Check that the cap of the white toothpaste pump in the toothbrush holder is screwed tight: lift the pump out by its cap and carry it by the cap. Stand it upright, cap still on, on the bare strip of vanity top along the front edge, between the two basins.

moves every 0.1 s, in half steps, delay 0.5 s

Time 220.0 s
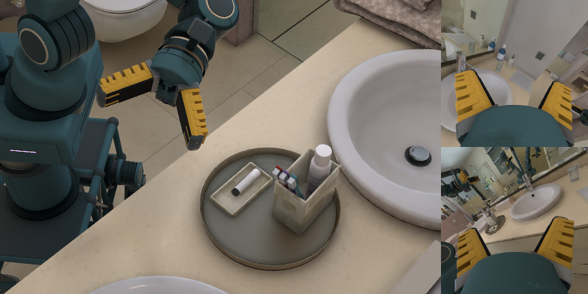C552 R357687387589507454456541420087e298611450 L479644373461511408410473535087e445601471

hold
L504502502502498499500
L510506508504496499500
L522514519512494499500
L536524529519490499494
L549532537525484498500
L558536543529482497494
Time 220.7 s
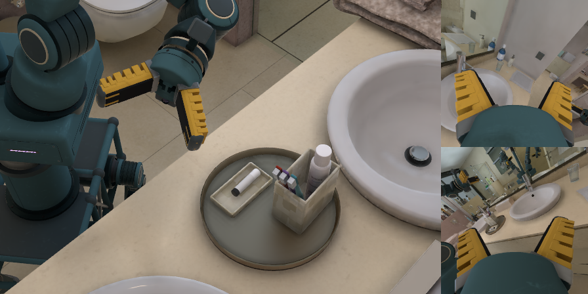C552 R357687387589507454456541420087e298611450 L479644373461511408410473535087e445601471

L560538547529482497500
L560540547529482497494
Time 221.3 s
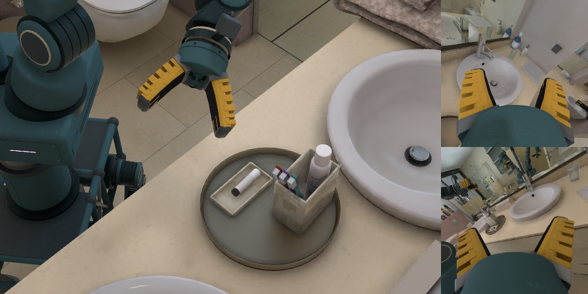C552 R357687387589507455456541420087e298611450 L493653384475534409406469514076e442600472

L562544545531482496500
L560544544529482497500
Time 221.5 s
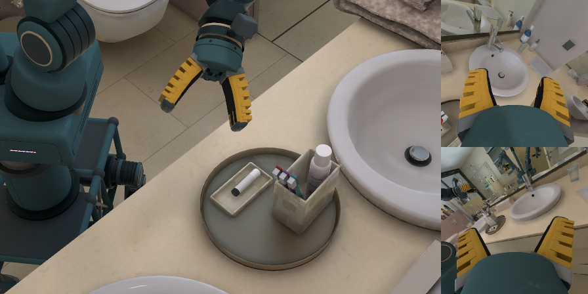C552 R357687387589507455456541420087e298611450 L500657389482544412405469504071e442600471

L560546544532480498500
L559548542532480498500
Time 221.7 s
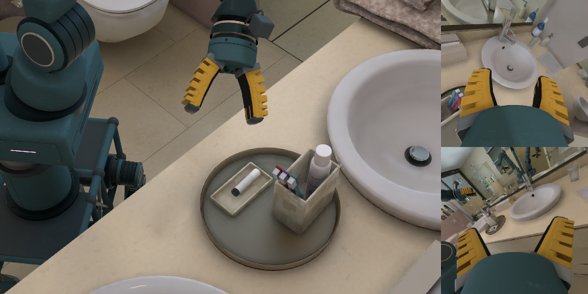C552 R357687387589507454456541420087e298611450 L505661393488552415405470496065e443600471

L558548540531480496500
L559550538531480496497
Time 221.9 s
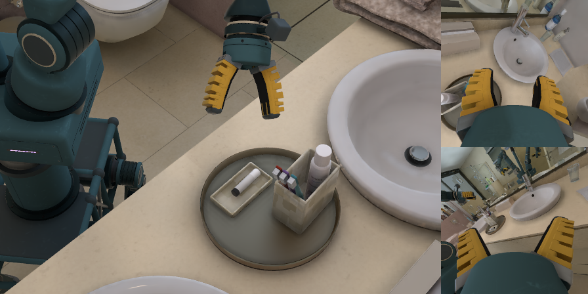C552 R357687387589507454456541420087e298611450 L512665398494562421405472485062e444600469

L558552536531480496500
L557558534531480496500
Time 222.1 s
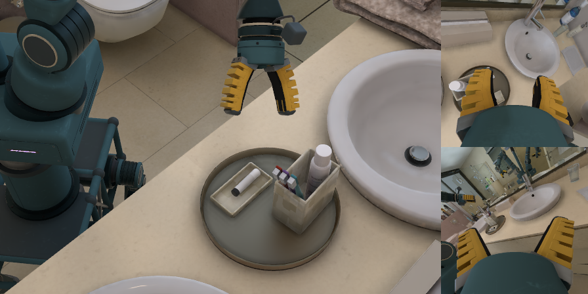C552 R357687387589507454456541420087e298611450 L518670403500570429406475476062e447601468

L551558526529482497500
L540556517525484498500
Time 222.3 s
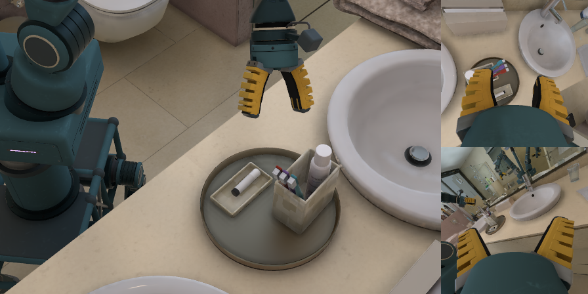C552 R357687387589507454456541420087e298611450 L526677408507580440409481464062e451602465

L526544507519488497500
L514530500513492498500
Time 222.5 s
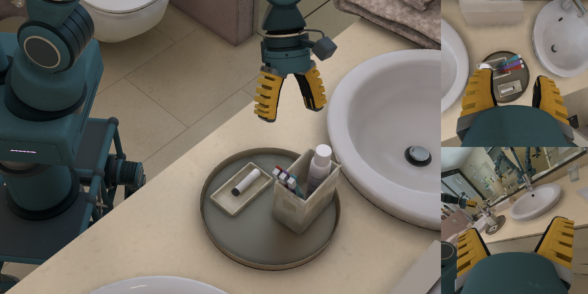C552 R357687387589507454456541420087e298611450 L531681411511585448411485457062e453603464

L505514497506496498500
L501506497
